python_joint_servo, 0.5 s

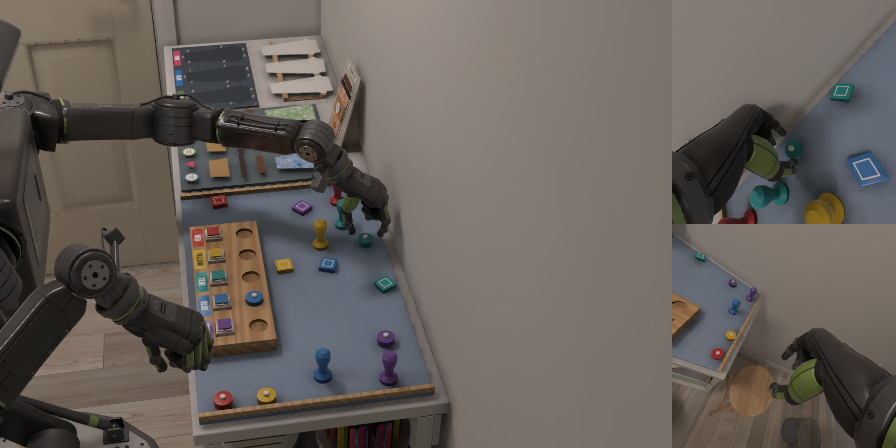R joints 105 99 -70 135 -93 89 -138, 326 -379 1029, 1 0 -100, 99 -13 1, 27, tips 15 18 125, 15 76 126, 7 44 74, -10 40 66, -22 39 60. L joints 75 15 -67 51 56 -60 19, 700 103 845, 0 0 -100, -96 26 0, 26, tips 15 -19 124, 15 -75 126, 6 -44 74, -10 -40 66, -21 -40 59. Torso joints 334. Base. Camera 368 -1354 2046, 14 77 -62, 98 -17 1
right.servo_j([1.829, 1.728, -1.223, 2.352, -1.623, 1.546, -2.400])
right.gripper.move(0.027)
right.move_thumb(0.015, 0.018, 0.125)
right.move_index(0.015, 0.076, 0.126)
right.move_middle(0.007, 0.044, 0.074)
right.move_ring(-0.010, 0.040, 0.066)
right.move_little(-0.022, 0.039, 0.060)
left.servo_j([1.316, 0.267, -1.172, 0.892, 0.970, -1.040, 0.337])
left.gripper.move(0.026)
left.move_thumb(0.015, -0.019, 0.124)
left.move_index(0.015, -0.075, 0.126)
left.move_middle(0.006, -0.044, 0.074)
left.move_ring(-0.010, -0.040, 0.066)
left.move_little(-0.021, -0.040, 0.059)
torso.move(0.334)
base.move(0.000, 0.000, 0.000)

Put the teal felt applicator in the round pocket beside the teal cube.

right.gripper.move(0.026)
right.move_ring(-0.010, 0.040, 0.065)
right.move_little(-0.021, 0.039, 0.060)
left.servo_j([1.295, 0.260, -1.189, 0.876, 0.962, -1.004, 0.344])
left.move_middle(0.006, -0.044, 0.073)
left.move_little(-0.021, -0.040, 0.060)
